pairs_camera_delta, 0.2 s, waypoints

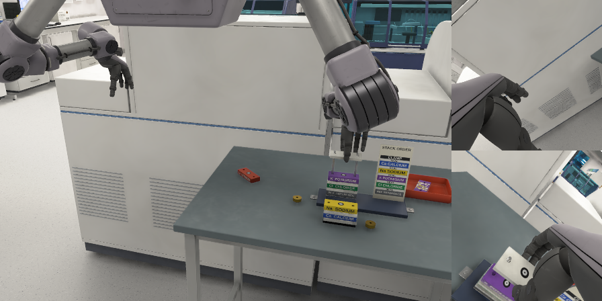R 359 10 1192, 1 92 39, 24 -38 90, 39, tips 15 20 124, 23 73 125, 5 73 125, -13 72 122, -32 67 110. L -370 -216 1415, 1 92 38, -27 37 -89, 96, tips 15 12 123, 26 -105 124, 5 -106 125, -16 -106 122, -40 -102 103. Base. Camera 628, -1 -92 -38

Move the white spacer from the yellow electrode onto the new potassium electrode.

R: position x=+0 y=+0 z=+0 grip=-15 thumb thumb_x=+2 thumb_y=+28 thumb_z=-8 index index_x=-1 index_y=-15 index_z=-3 middle middle_x=+0 middle_y=-9 middle_z=-2 ring ring_x=+0 ring_y=-4 ring_z=-1 little little_x=+0 little_y=+0 little_z=+0 | L: position x=+0 y=+0 z=+0 | base forward=+0 left=+0 turn_left=+0.0
